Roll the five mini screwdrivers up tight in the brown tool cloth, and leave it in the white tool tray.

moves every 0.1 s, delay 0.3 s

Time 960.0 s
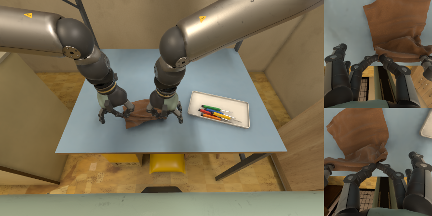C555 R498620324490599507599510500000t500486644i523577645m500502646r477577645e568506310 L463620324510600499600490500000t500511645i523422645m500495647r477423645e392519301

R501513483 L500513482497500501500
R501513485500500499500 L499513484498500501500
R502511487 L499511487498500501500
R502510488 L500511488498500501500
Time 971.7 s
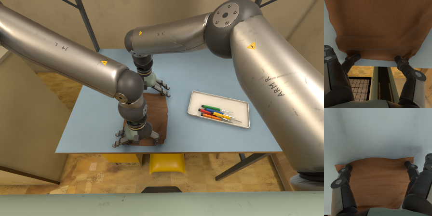C555 R482640369500600504600500503126t500427645i523602629m500572646r477602629e533536319 L480640307499600499600501496082t500550645i523399631m500451646r477397629e419528318

hold
hold
hold
Rm500497501
hold
Lm500499501
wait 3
Rt500503502
hold
hold
Rm500497501
R501502501t500502501
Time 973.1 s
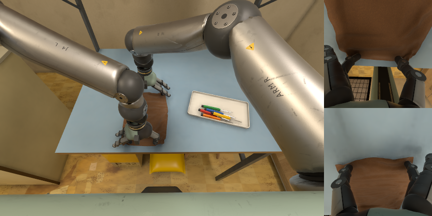C555 R483640370500600504600500502126t500427645i523602629m500571646r477602629e533537318 L480640307499600499600501496082t500551645i523399631m500451647r477397629e420528318

R501502503 L500502499
R501502504t500502500
R501502504500501500500
R501503503 L500501499
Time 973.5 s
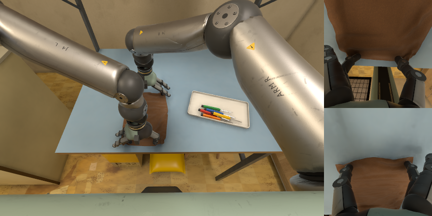C555 R483640370500600504600500502125t500428646i523602629m500571647r477602629e533537319 L480640307499600499600501496082t500551645i523399631m500451647r477397629e419528318

R502502503
Rt500501500
hold
hold
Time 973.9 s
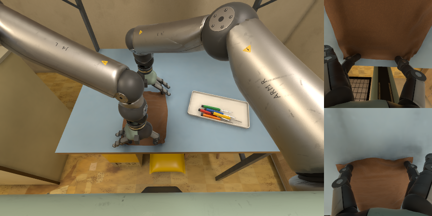C555 R483640372499600503600500501124t500428645i523602629m500570647r477602629e532538318 L480640307499600499600501496082t500551645i523399631m500451647r477397629e420528318

R501498500 L500497499t500499500i500498498
R502493500t500501500m500498501 L499493499t500495500m500504500
R505487499501503500500t500501500m500499500e508498502 L497489501500496499500t500492500m500508499
R509482498501506500500t500499500m500502500e512496503 L494486503500491499500t500489500i500498498m500510499
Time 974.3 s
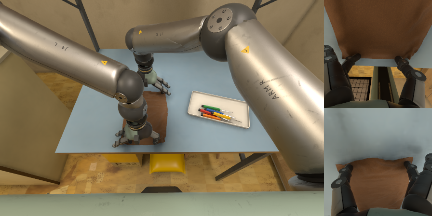C555 R483640373500600503600500501124t500428645i523602629m500570647r477602629e531538318 L480640307500600499600500496082t500551645i523399631m500451647r477397629e419528318

R514479498500509500500m500502499 L490485505499487499500t500491500m500511500
R518478498500511500500 L486485506498484499500t500493500m500511500
R520481496500514501500 L484486507499482499500t500494500m500510500
R522486493499516500500m500501500 L484486508499482499500m500505500
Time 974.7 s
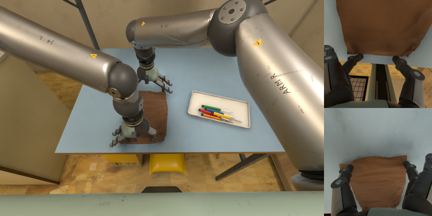C555 R485634372500600504600500495123t500429645i523602629m500570647r477602629e535536318 L478635308501600499600499505067t500543645i523400631m500458646r477397629e415525315

R524489491499517500500 L486488508498482499500t500495500m500504500
R525492489500517500500e526491501 L488490510499482499500t500495500
R526493488500518500500 L489492511499482499500t500498500m500501500
R526492488500518500500 L489493512499482499500t500490498i500499499m500516496r500502502
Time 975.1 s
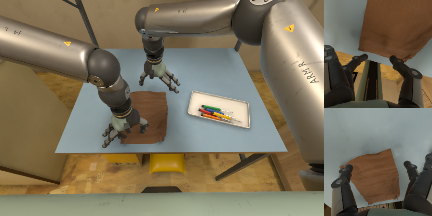C555 R494627371501600504596500474126t500428645i523602629m500571647r477602629e545530320 L471629311504600497595497531051t500537645i523400631m500468647r477397629e404523310

R525492489500518500500 L489494512498482499500t500498500i500497498m500501500r500500501e489500492
R524493489499518500500 L489494512498482499500t500495499i500498498m500506499r500501501
R525493489499518500500 L489493512499482500500t500501501i500497497m500493502r500499500
R525492488500518500500e524495496 L489493512499482500500m500495501
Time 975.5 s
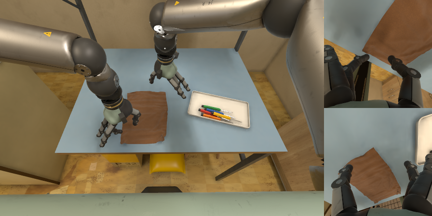C555 R505623366501600504586501449126t500428645i523602629m500571647r477602629e558527320 L465626317507600496583497556038t500532645i523400632m500476645r477398629e396523306

R526492488500518500500e522493495 L490494512499482499500
R523493489500517500500e519492494 L490494511499483499500t500501500
R514496493499511500500e510494496 L494496506499490499500
Re501500500 L498499502500496500500
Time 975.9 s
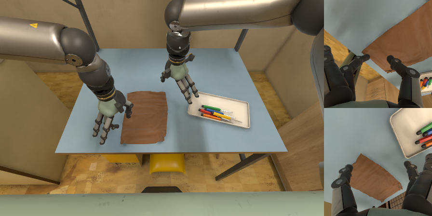C555 R515620361502600504568501427126t500428645i523602629m500571647r477602629e570525318 L460623322509600496565497576042t500531645i523398629m500472647r477397629e391523302

hold
hold
R501499499
Rt500499500
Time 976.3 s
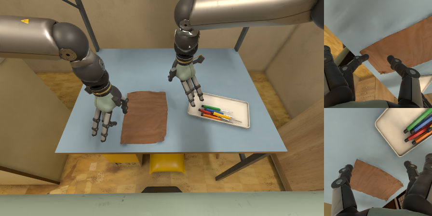C555 R520619359502600502558501419126t500428645i523602629m500571647r477602629e576522316 L458622325510599496554497584044t500532645i523397629m500471647r477397629e387524300

Rt500498500m500501500
Rt500497500m500502500
Rm500503500
hold
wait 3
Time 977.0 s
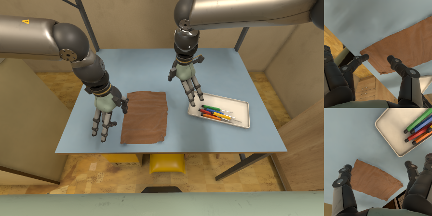C555 R520619359502600502558500419126t500424645i523602629m500574647r477602629e576522316 L458622325510599496554498584044t500532645i523397629m500471647r477397629e388524300

R505500497500503500500t500502500m500498500 L495498503500493500500
R509500496500506500500t500505500m500494500 L490498508499485499500
R510500496500507500500t500508500m500491500 L487498510499482499500
R510499496500506500500t500510500m500490500 L487498510499482499500
R510499495500506500500t500510500m500490500 L487498511499481499500
R510499496499507500500t500509500m500489500 L488498510499481499500
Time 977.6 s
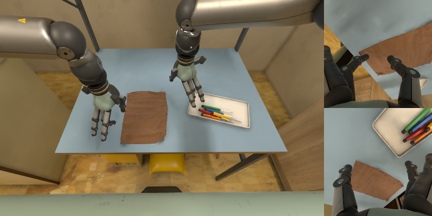C555 R522619359502600502555500416126t500426645i523602629m500572647r477602629e577523316 L456622327511599497544498590044t500532645i523397629m500471647r477397629e385525299

R510500496499507500500t500507499m500489499 L488498509499482500500e494501495
R510500496500507500500t500506499m500489499 L488498509499483500500e496500496
R510500495500506500500t500506500m500489500e507498497 L493498506500489500500
R510500495499506501500t500507500m500489497e505496497
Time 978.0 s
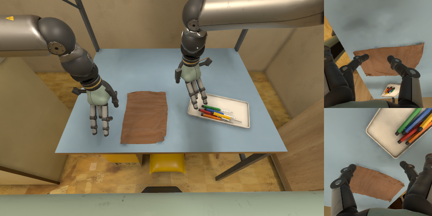C555 R526619357503600501546500411104t500438646i523602629m500559647r477602629e581523315 L450621332513599499518499598044t500532645i523397629m500471647r477397629e381527295

R510499496499507501500t500508500m500489493e505496497 L501499499500500500500
R510499496500507500500t500509500m500489488e505496497
R510500496500507500500t500509499m500489487e505498497
R509500496500506500500t500509496m500490491e506501498
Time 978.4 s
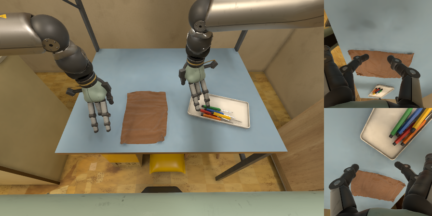C555 R530620356502600500537499407085t500444645i523602629m500546646r477602629e585522314 L447621335514599500501500600044t500532645i523397629m500471647r477397629e380527294

R510499496499506500500t500509493m500490495
R510499496499507500500t500509490m500490498
R510500495500507500500t500509487m500490499
R510500495500507500500t500510489m500490499
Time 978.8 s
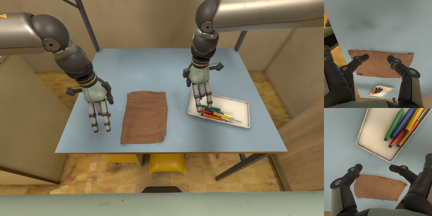C555 R534619354502600500527499404060t500453644i523602629m500531632r477602629e588521312 L447621335514599500501500600044t500532645i523397629m500471647r477397629e380527294

R510499496499506500500t500509493m500495500
R510499496499506500500t500508497m500495500
R510500496500507500500t500507500
R509500496500507501500t500506501
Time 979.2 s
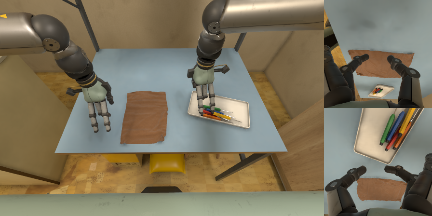C555 R538620353502600499517499401037t500466632i523602629m500520630r477602629e592522311 L447621335514599500501500600044t500532645i523397629m500471647r477397629e379527294

R509500495500507501500t500506501
R509499495499506500500t500505500
R510499496499506500500t500505500
R510500496500507500500t500505499
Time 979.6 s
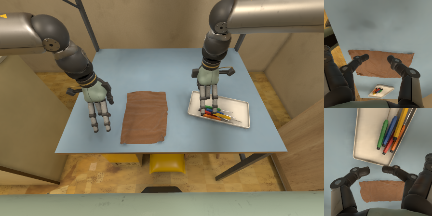C555 R542620352501600498507498400024t500474629i523602629m500516630r477602629e596523309 L447621335514599500501500600044t500532645i523397629m500471647r477397629e380527294

R510500495500507500500t500502500
R510499495499507500500t500502498i500499501m500496498r500499501
R510499496499506500500t500501500i500501500m500500501r500501500
R509500496500506500500m500499500
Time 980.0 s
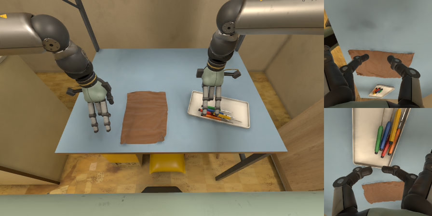C555 R546620350500600497497497400019t500479629i523602629m500515630r477602629e600523307 L447621335514599500501500600044t500532645i523397629m500471647r477397629e379527294

R509500496500507500500t500504499i500497503m500496498r500497503
R509500496500507500500t500502500i500499501m500501500r500499500
R510500496499507500500
R510499496499506500500i500501499
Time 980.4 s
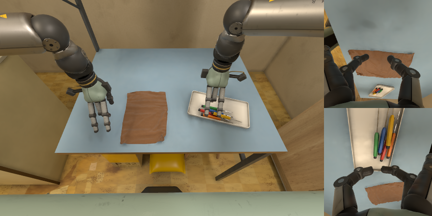C555 R550620348500600496487496401016t500481629i523603628m500514630r477603629e604524305 L447621335514599500501500600044t500532645i523397629m500471647r477397629e379527294

R510499496500506500500r500504496
R509500495500506500500r500504496
R505500497500504500500r500504496
hold
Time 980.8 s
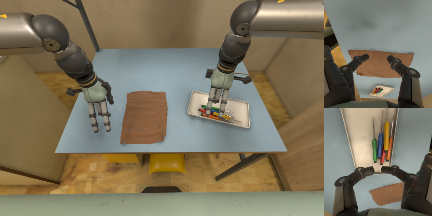C555 R554620347499600495477495403014t500483629i523602630m500514630r477599633e607525303 L447621335514599500501500600044t500532645i523397629m500471647r477397629e379527294

R500499499
hold
Rr500504496
hold
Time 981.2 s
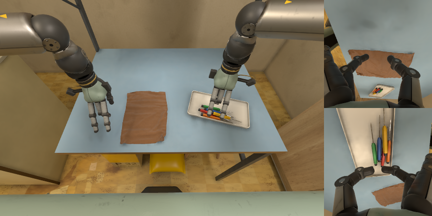C555 R557620346499600495472495404014t500483629i523602629m500515630r477598633e609526302 L447621335514599500501500600044t500532645i523397629m500471647r477397629e379527294

R503502496500500501500t500496500m500504500
R507507491501500503500
R510510486502499505500m500504500r500504496
R512511485502499506500e522508483
R512511486502499506500
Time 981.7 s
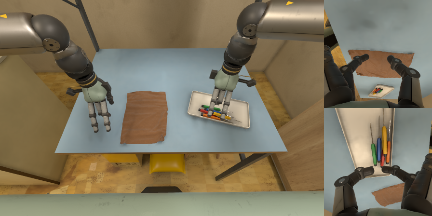C555 R558621345498600496472495404017t500482629i523602629m500516630r477598633e610526301 L447621335514599500501500600044t500532645i523397629m500471647r477397629e380527294

R510511487502499505500
R508512488502499504500r500504496
R506511491501499503500
R504510494501500502500
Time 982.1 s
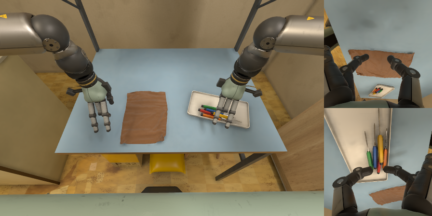C555 R562626340490599499473496404022t500479628i523602629m500519630r477598633e620530294 L447621335514599500501500600044t500532645i523397629m500471647r477397629e379527294

R502510496
R501507497r500504496
hold
hold
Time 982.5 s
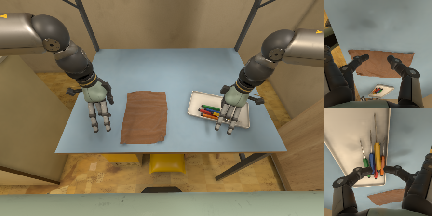C555 R564631337486599500474497403023t500479629i523602629m500519630r477597634e625534289 L447621335514599500501500600044t500532645i523397629m500471647r477397629e379527294

R500499499
hold
R500501499500501501500r500504497
R500503499500502501500
R499504499500502501500
R499505498500502501500r500504496
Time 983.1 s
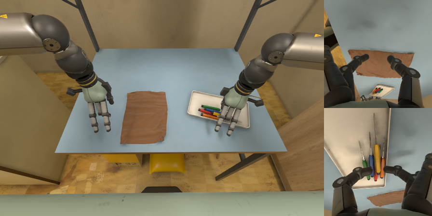C555 R565633336486599500474497403023t500479629i523602629m500519630r477597634e626535289 L447621335514599500501500600044t500532645i523397629m500471647r477397629e379527294

R499505499
R500504499r500504497
R500503499
R500504499
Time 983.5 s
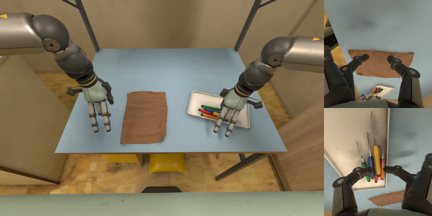C555 R564635336484599501471496404023t500479629i523602629m500519630r477600632e626537288 L447621335514599500501500600044t500532645i523397629m500471647r477397629e379527294

R500504499r500501499
R500504499
R500504499
R499503499
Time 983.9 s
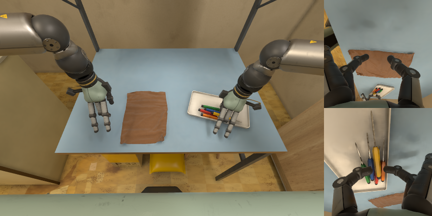C555 R564637336484599501471496404023t500479629i523602629m500519630r477602629e626538289 L447621335514599500501500600044t500532645i523397629m500471647r477397629e379527294

hold
hold
hold
hold
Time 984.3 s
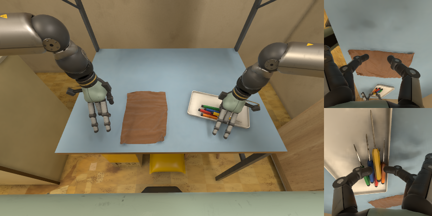C555 R564639336484599501471496404023t500479629i523602629m500519630r477602629e626539289 L447621335514599500501500600044t500532645i523397629m500471647r477397629e379527294

Rt500503500m500497500
Rt500505500m500495500
hold
Rt500504500m500495500
Rt500503500m500495500
Rt500503500m500495500
Rt500503500m500495500
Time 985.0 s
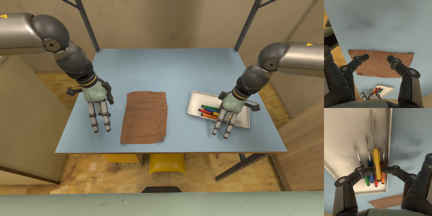C555 R564639336484599501471496404015t500483629i523602629m500515630r477602629e626539289 L447621335514599500501500600044t500532645i523397629m500471647r477397629e379527294

Rt500504500m500495500
Rt500500499m500499499
Rt500501498i500497503m500496497r500497503
Rt500502498i500494505m500495496r500494505
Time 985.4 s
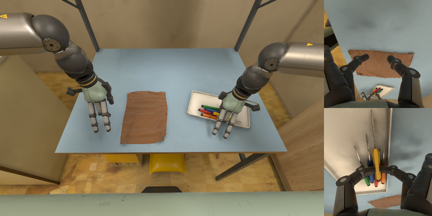C555 R564639336484599501471496404008t500485629i523602629m500511631r477602629e626539289 L447621335514599500501500600044t500532645i523397629m500471647r477397629e379527294

Rt500503498m500494497r500494505
Ri500494505r500494505
R500499499i500494505r500494505
Ri500493505r500493505
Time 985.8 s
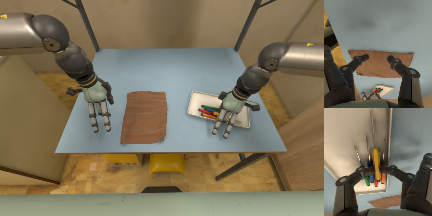C555 R564639336484599501471496404008t500485629i523600631m500510630r477600631e626539289 L447621335514599500501500600044t500532645i523397629m500471647r477397629e379527294

R500498499i500496503r500496503
R500496499
R499493499i500498501r500498501
R499491499i500498501r500499500
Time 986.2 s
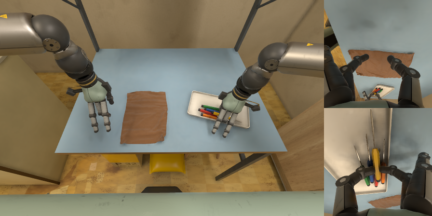C555 R564639336484599501471496404007t500485629i523592638m500510631r477592638e626539289 L447621335514599500501500600044t500532645i523397629m500471647r477397629e379527294

R498490499500499500500
R496488498500498499500i500497502r500497501
R490486498500497498500i500496502r500495503
R480485498499496498500r500494504e484487515
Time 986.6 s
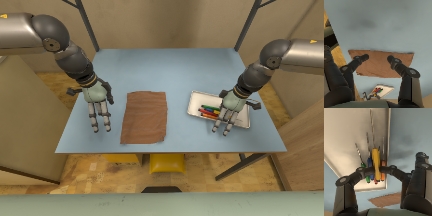C555 R564636336484599501471496404007t500485629i523589640m500510631r477589639e626538288 L447621335514599500501500600044t500532645i523397629m500471647r477397629e379527294

R471487498499494497500
R465490497499493496500i500497501r500497502
R460492496499494497500
R454496496500495498500r500500499
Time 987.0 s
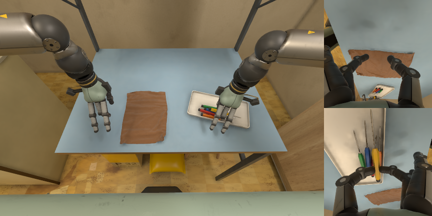C555 R558630336487599499476496403007t500485629i523585642m500510631r477585642e623534291 L447621335514599500501500600044t500532645i523397629m500471647r477397629e379527294

R450500495500495498500e457495530
R449502495499496498500r500500499e452496529
R449501496499496498500r500499500
R450501495500496498500
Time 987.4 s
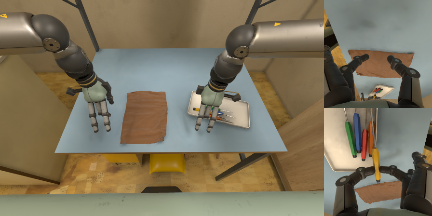C555 R542628335491600498484496401007t500485629i523583643m500510631r477583643e610530303 L447621335514599500501500600044t500532645i523397629m500471647r477397629e379527294

R450501495500496498500
R449501495500496498500
R450501496500496499500e447500511
R450501495500496499500
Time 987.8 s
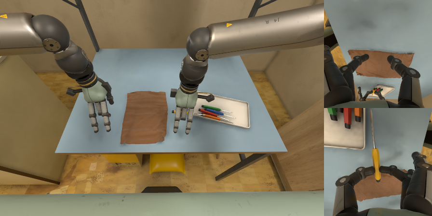C555 R517629333495600496491495401007t500485629i523583643m500510631r477582643e589529314 L447621335514599500501500600044t500532645i523397629m500471647r477397629e380527294

R453502496500496499500
R459505496500497499500
R465508497
R470510497
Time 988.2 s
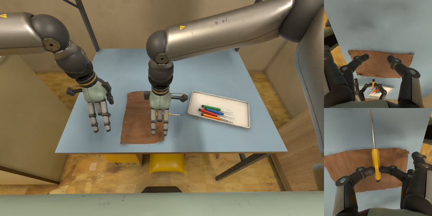C555 R495630331498600495497495400007t500485629i523583643m500510631r477582643e566529320 L447621335514599500501500600044t500532645i523397629m500471647r477397629e380527294

R476511497
R482511497
R487510498
R493508499
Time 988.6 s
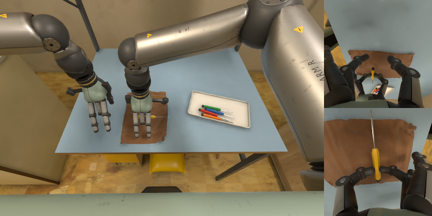C555 R480634331500600495499495400007t500485629i523583643m500510631r477582643e549533321 L447621335514599500501500600044t500532645i523397629m500471647r477397629e380527294

R497506499
R499503498
hold
R501499499
